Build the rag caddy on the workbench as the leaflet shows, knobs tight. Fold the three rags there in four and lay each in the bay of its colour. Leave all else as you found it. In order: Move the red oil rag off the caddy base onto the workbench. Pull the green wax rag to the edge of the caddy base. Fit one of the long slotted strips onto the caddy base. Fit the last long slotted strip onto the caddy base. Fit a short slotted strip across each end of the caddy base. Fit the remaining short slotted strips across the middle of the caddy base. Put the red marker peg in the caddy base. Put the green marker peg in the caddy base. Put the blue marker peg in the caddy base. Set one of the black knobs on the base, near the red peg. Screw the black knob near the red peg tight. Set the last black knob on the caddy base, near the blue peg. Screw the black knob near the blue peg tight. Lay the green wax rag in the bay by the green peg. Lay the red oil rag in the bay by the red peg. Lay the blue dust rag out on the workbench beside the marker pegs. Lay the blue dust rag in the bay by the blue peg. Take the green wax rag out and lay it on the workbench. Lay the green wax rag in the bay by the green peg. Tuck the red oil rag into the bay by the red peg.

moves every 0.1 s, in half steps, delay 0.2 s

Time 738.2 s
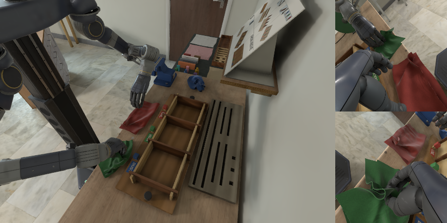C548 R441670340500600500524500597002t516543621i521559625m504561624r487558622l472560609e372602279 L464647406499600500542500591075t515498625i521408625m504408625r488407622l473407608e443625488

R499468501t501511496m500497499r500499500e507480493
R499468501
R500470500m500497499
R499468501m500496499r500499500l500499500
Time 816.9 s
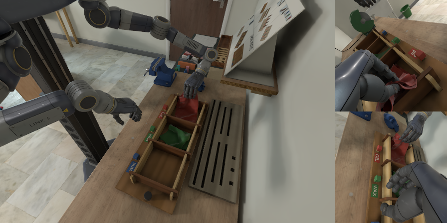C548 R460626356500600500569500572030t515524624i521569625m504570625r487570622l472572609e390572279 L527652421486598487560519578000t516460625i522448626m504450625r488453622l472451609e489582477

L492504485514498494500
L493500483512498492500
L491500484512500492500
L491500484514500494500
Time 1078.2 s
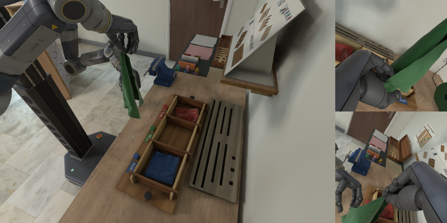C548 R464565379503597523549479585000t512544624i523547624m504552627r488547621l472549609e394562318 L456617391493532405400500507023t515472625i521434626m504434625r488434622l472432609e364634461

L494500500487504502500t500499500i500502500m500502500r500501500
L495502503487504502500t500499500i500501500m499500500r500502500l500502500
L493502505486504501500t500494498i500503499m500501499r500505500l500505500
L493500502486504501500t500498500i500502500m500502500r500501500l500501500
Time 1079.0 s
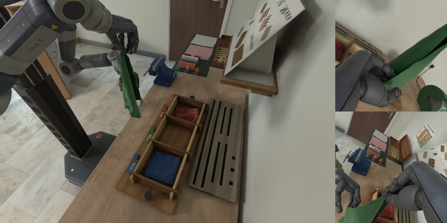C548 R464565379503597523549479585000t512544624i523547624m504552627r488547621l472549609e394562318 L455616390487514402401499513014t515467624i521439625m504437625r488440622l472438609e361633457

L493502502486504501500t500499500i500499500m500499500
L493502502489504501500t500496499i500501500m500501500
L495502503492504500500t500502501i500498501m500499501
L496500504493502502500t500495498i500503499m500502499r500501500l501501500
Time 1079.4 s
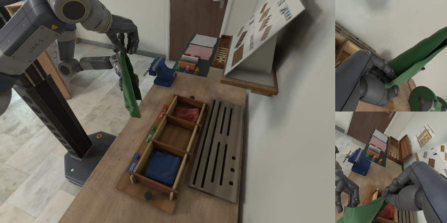C548 R464565379503597523549479585000t512544624i523547624m504552627r488547621l472549609e394562318 L453617390484503401401500516010t515463623i521439625m504438625r488442622l472440609e360632455

Lt500502501i501500500m501500500
Lt500496499i500503499m500501500
Lt501492498i500504499m500502500
Lt500505501i500499501m500501501r500497500l500496500
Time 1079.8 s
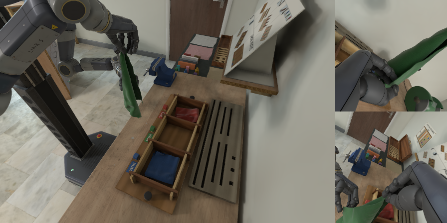C548 R464565379503597523549479585000t512544624i523547624m504552627r488547621l472549609e394562318 L453617391483500401401500517007t515462623i521440625m504438625r488443622l473441609e360632455

hold
Lr500497500
hold
hold
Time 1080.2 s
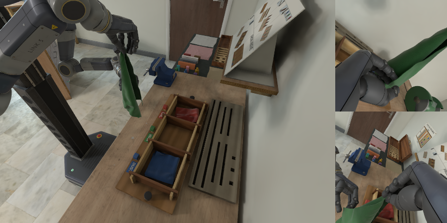C548 R464565379503597523549479585000t512544624i523547624m504552627r488547621l472549609e394562318 L453617391483500401401500517011t515466624i521440625m504439626r488440622l473437609e360632455

hold
hold
hold
hold
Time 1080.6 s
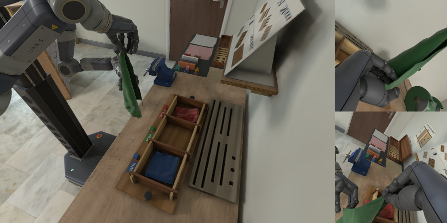C548 R464565379503597523549479585000t512544624i523547624m504552627r488547621l472549609e394562318 L453617391483500401401500517012t515467624i521440625m504439626r488439622l473437609e360632455

hold
hold
hold
hold
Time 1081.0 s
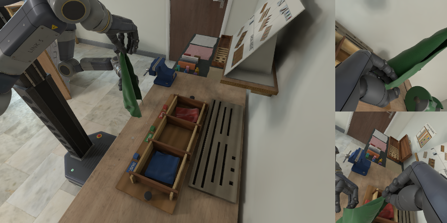C548 R464565379503597523549479585000t512544624i523547624m504552627r488547621l472549609e394562318 L453617391483500401401500517012t515467624i521440625m504439626r488439622l473437609e360632455

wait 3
Lt500497500i500504500m500504500r500504500l500502500
Lt500495500i500505500m500506500r500506500l500504500
Li500506499m500506499r500506500
Lt500496500i500506499m500506499r500506500l500504500
Lt500496500i500505500m500505500r500506500l500504500
Lt500496500m500505500r500506500l500504500
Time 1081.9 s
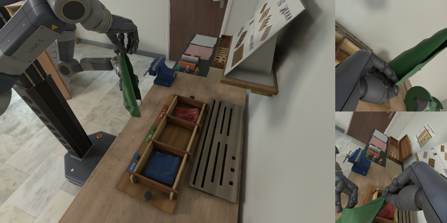C548 R464565379503597523549479585000t512544624i523547624m504552627r488547621l472549609e394562318 L453617391483500401401500517000t515462624i521446625m504446625r488446622l473441609e360632455

Lt500495500i500505499m500505500r500505499l500504500
Lt500493499i499506498m500505499l500504500
Lt500494499i499503499m500502499l500506500
Lt501488496i499506498m500504498
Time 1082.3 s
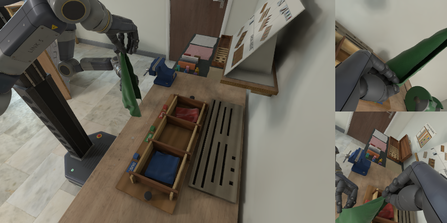C548 R464565379503597523549479585000t512544624i523547624m504552627r488547621l472549609e394562318 L453617391483500401401500517000t515462626i522449626m504450626r487453621l472447609e360632455

Lt502481493i499510497m501506497
Lt503476490i499513495m501507496
Lm501507496
hold
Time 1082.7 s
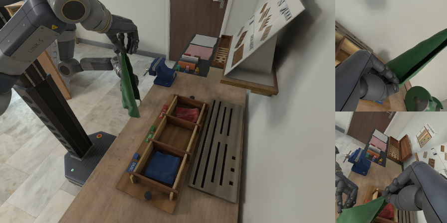C548 R464565379503597523549479585000t512544624i523547624m504552627r488547621l472549609e394562318 L453617391483500401401500517000t515460625i522449626m504450626r487453621l472451609e360632455

hold
hold
hold
hold
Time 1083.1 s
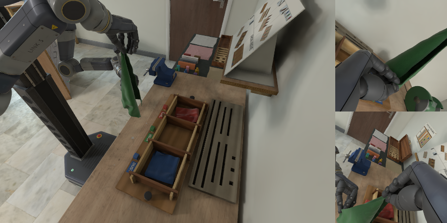C548 R464565379503597523549479585000t512544624i523547624m504552627r488547621l472549609e394562318 L453617391483500401401499517000t515459625i523449626m505450626r487453621l472451609e360632455

R494500500499504499500 L497496503501500499500
R489504498499510499500 L496494507503502497500
R486506495499516499500e480502480 L498492511507502495500
R483506495497520497500 L498490514510502495500
R481508494497522497500 L498488514510502495500
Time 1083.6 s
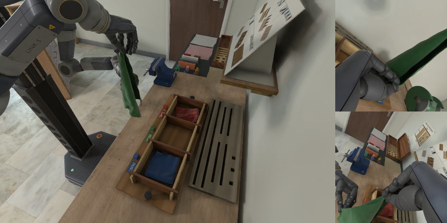C548 R463566379504598522553479582000t512544624i523547624m504552627r488547621l472549609e391563316 L453616392482502402402500518000t515459625i523449626m505450626r487453621l472451609e361632456

R481510494496522499500 L498488514508502497500
R483508495496522499500 L499488516510502495500
R481510494497522497500 L499488516510502495500
R480512493497522497500 L497490516511502494500
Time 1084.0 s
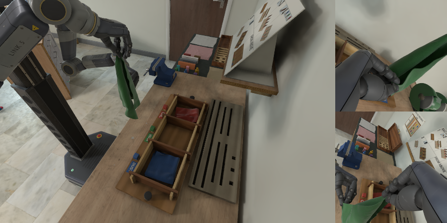C548 R460568377509598518566481573000t512544624i523547625m504552627r488547621l472549609e385564311 L453614394481510402402502519000t515459625i523449626m505450626r487453621l472451609e364633460

R480512493496522499500 L495490514512502495500
R477514493497522500500e475492483 L494490516515502495500
R477516493497522500500 L494490519517502493500
R477516493496522499500 L494490519515502492500
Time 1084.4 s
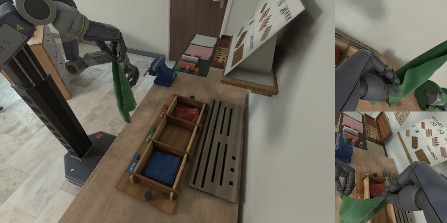C548 R456570375513598514577481561000t513544624i523547625m504552627r488547621l472549609e379564306 L453612398480520404402504521000t515459625i523449626m505450626r487453621l472451609e367635465

R477516493496522499500 L494490516515504492500
R475516492496522499500 L494490516517504493500
R475516492496522499500 L494490516517502493500
R497500500500500500500 L500504497496500502500
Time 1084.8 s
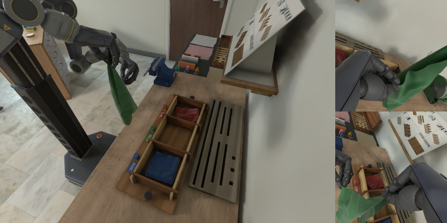C548 R452574373515598509586482548000t513544624i523547625m504552627r488547621l472549609e374563304 L452611401479533408403507524000t515459625i523449626m505450626r487453621l472451609e372635472

R497500500 L502506491
hold
hold
hold
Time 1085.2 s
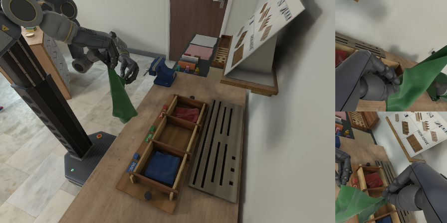C548 R452574373516598509586482548000t513544624i523547625m504552627r488547621l472549609e374563304 L453611401479533408403506524000t515459625i523450626m505450626r487453621l472451609e371635471

hold
hold
hold
hold
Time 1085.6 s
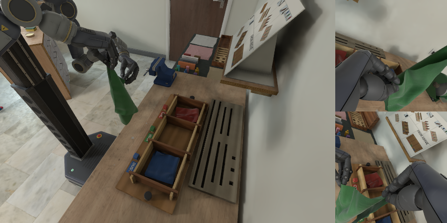C548 R452574373515598509586482548000t513544624i523547625m504552627r488547621l472549609e374563304 L453611401479533408403506524000t515459625i523450626m505450626r487453621l472451609e371635471

hold
hold
hold
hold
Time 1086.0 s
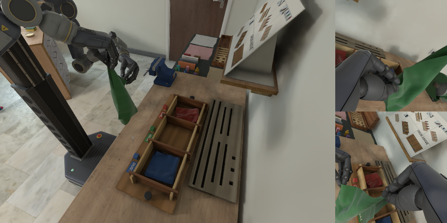C548 R452574373515598509586482548000t513544624i523547625m504552627r488547621l472549609e374563304 L453611401479533408403506524000t515459625i523450626m505450626r487453621l472451609e371635471

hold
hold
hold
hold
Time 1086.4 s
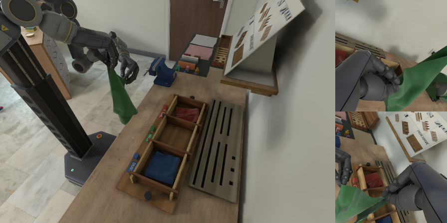C548 R452574373515598509586482548000t513544624i523547625m504552627r488547621l472549609e374563304 L453611401479532408403506524000t515459625i523450626m505450626r487453621l472451609e371635471

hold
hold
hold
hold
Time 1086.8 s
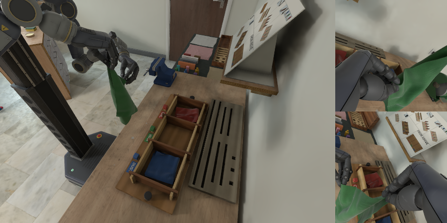C548 R452574373515598509586482548000t513544624i523547625m504552627r488547621l472549609e374563304 L453611401479533408403506524000t515459625i523450626m505450626r487453621l472451609e371635471

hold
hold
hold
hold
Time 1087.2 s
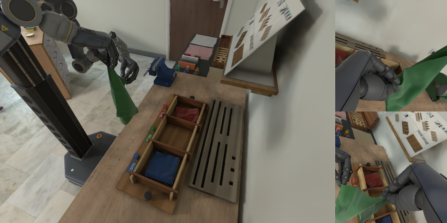C548 R452574373515598509586482548000t513544624i523547625m504552627r488547621l472549609e374563304 L453611401479533408403506524000t515459625i523450626m505450626r487453621l472451609e371635471

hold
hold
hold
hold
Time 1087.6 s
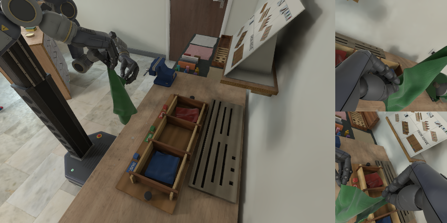C548 R452574373515598509586482548000t513544624i523547625m504552627r488547621l472549609e374563304 L453611401479533408403506524000t515459625i523450626m505450626r487453621l472451609e371635471

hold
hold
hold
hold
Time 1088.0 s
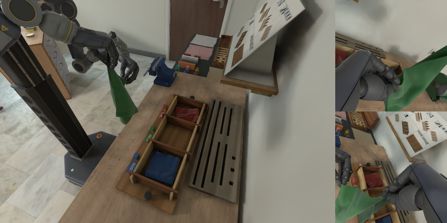C548 R452574373515598509586482548000t513544624i523547625m504552627r488547621l472549609e374563304 L453611401479533408403506524000t515459625i523450626m505450626r487453621l472451609e371635471

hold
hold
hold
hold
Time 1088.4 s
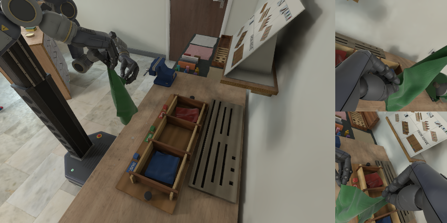C548 R452574373515598509586482548000t513544624i523547625m504552627r488547621l472549609e374563304 L453611401479533408403506524000t515459625i523450626m505450626r487453621l472451609e371635471

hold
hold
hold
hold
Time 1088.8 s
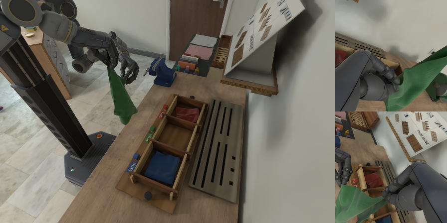C548 R452574373515598509586482548000t513544624i523547625m504552627r488547621l472549609e374563304 L453611401479533408403506524000t515459625i523450626m505450626r487453621l472451609e371635471

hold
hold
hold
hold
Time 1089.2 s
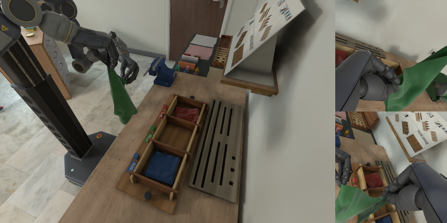C548 R452574373515598509586482548000t513544624i523547625m504552627r488547621l472549609e374563304 L453611401479533408403506524000t515459625i523450626m505450626r487453621l472451609e371635471

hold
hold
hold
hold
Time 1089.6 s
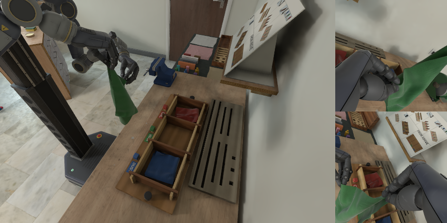C548 R452574373515598509586482548000t513544624i523547625m504552627r488547621l472549609e374563304 L453611401479533408403506524000t515459625i523450626m505450626r487453621l472451609e371635471

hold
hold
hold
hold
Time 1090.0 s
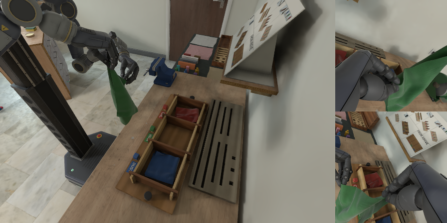C548 R452574373515598509586482548000t513544624i523547625m504552627r488547621l472549609e374563304 L453611401479533408403506524000t515459625i523450626m505450626r487453621l472451609e371635471

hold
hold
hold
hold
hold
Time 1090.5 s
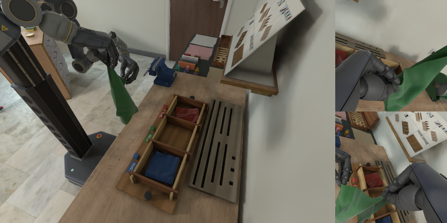C548 R452574373515598509586482548000t513544624i523547625m504552627r488547621l472549609e374563304 L453611401479533408403506524000t515459625i523450626m505450626r487453621l472451609e371635471

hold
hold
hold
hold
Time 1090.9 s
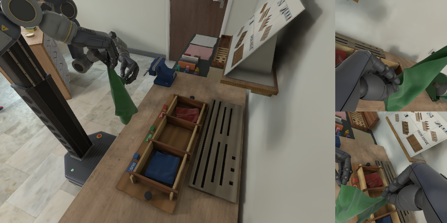C548 R452574373515598509586482548000t513544624i523547625m504552627r488547621l472549609e374563304 L453611401479533408403506524000t515459625i523450626m505450626r487453621l472451609e371635471

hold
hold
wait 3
R494502500500504500500 L496498504501500499500
R491504498499508499500 L495496506505500497500
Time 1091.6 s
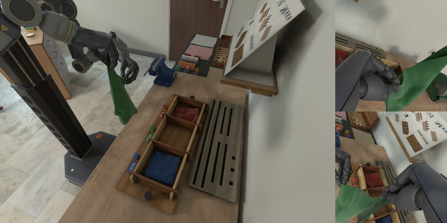C548 R452574373515598509586482548000t513544624i523547625m504552627r488547621l472549609e374563304 L453611401479533408403506524000t515459625i523450626m505450626r487453621l472451609e371635471

R487506497497512500500 L495494509508500497500
R484508497497514500500 L494494510510500495500
R484510497499514499500 L495494512510500495500
R484510497499516499500 L495494512511502497500
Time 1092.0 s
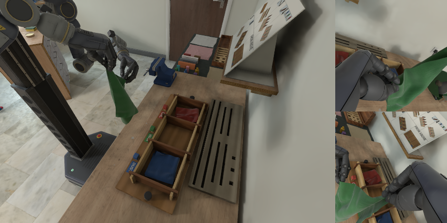C548 R450576372516598506589483541000t513544624i523547625m504552627r488547621l472549609e372563303 L452610403480538410403508525000t515459625i523450626m505450626r487453621l472451609e372635473

R486512495497516500500 L495494512511502497500
R486512495497514500500 L495494512510502495500
R484512497497514500500 L495494512511500494500
R484512497497516500500e494488495 L494494510512500495500
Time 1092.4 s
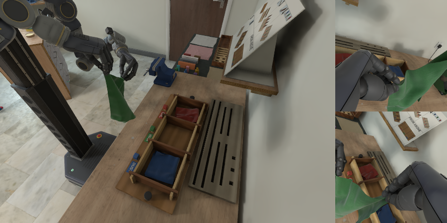C548 R447579370517598503593483531000t513544624i523547625m504552627r488547621l472549609e370562302 L451609405480546413404508526000t515459625i523450626m505450626r487453621l472451609e376635477

R484514497497516500500 L492494509512502495500
R484514497497516500500 L494496510512502495500
R483514498497516500500 L495496509512500495500
R483518498499514501500 L493496507512500495500
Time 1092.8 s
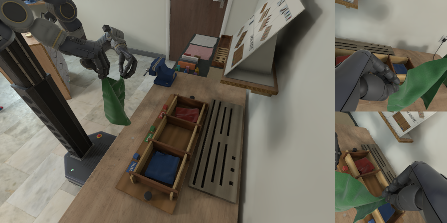C548 R444581369517598500596483522000t513544624i523547625m504552627r488547621l472549609e369561301 L451609407482554418404509527000t515459625i523450626m505450626r487453621l472451609e379635481

R484518497499514501500 L493496507511500494500
R484518497497516500500 L493496507512500495500
R484518499497516500500 L493496507512500495500
R484518499497514500500 L495496509514500494500
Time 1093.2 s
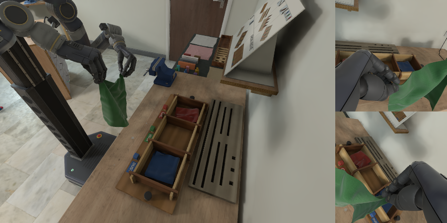C548 R441586368517599496598484509000t513544624i523547625m504552627r488547621l472549609e369560301 L450608409484563424405510528000t515459625i523450626m505451626r487453621l472451609e384633486

R486518498499514501500 L493498507512502495500
R484518497499516501500 L493496507512502495500
R484518497497516500500e506492500 L492496506514500494500
R484518497497514500500 L493496505514500494500e520486520
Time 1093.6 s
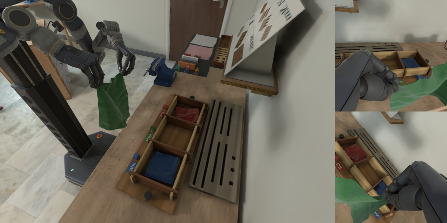C548 R438590367515599493599485498000t513544624i523547625m504552627r488547621l472549609e370560301 L449608411486570430405511530000t515459625i523450626m505451626r487453621l472451609e388632489

R483518498497514500500 L495498506512500495500e524486521
R484518499499514501500 L493498507512500495500e525490517
R487518499499514501500 L493496507511500494500e523490513
R487520499499512501500 L495496506511500494500
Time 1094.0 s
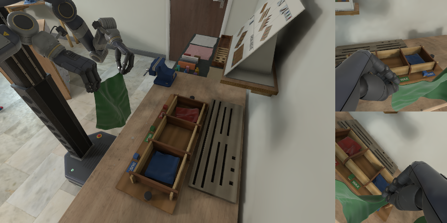C548 R435594366514598490598485487000t513544624i523547625m504552627r488547621l472549609e372559302 L448608412490578438406512531000t515459625i523450626m505451625r487453621l472451609e393629493

R487520499497512500500 L493498505512500495500
R487520499497510500500 L493498505512500495500
R486520501499510501500 L492498503512500495500
R487520502499510501500 L493498502511500494500
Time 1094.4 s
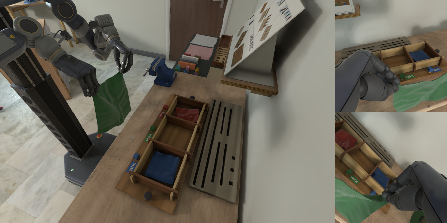C548 R432599366512598487597485479000t513544624i523547625m504552627r488547621l472549609e374560304 L447608413493583445406513532000t515458625i523450626m505451625r487453621l472451609e397627495

R489520501500510500500 L495498503510500495500
R489522501500510500500 L493498505511500497500
R487520502499510501500 L493498505512500495500
R489520501499510501500e512502505 L495498503511500494500
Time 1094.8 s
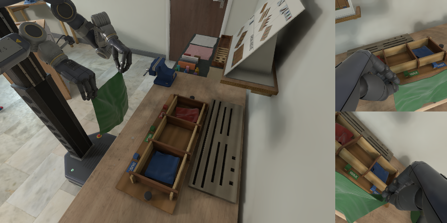C548 R430604366511598486595486471000t513544624i523547625m504552627r488547621l472549609e377562305 L446608414496588452407514533000t515458625i523450626m505451625r487453621l472451609e402625496

R492516500 L495498503508500497500
R493510502499504501500 L495500503505498497500
hold
R496500502500502500500 L497498500500500500500
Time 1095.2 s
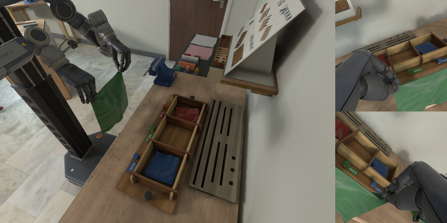C548 R428608366509598485593486467000t513544624i523547625m504552627r488547621l472549609e379563306 L446608415499591458407515534000t515458625i523450626m505451625r487453621l472451609e405623497

hold
hold
hold
hold
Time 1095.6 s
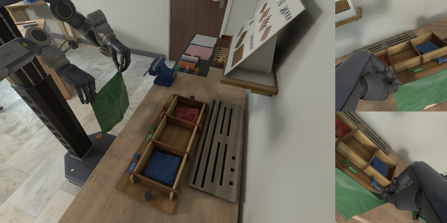C548 R428608366509598485593486466000t513544624i523547625m504552628r488547621l472549609e379563307 L446608415499591458407514534000t515458625i523450626m505451625r487453621l472451609e406623497

hold
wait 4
R496504502501500501500 L496504502501500501500
R493510502502500504500 L493510502
R490516502502500504500 L489516503502500504500
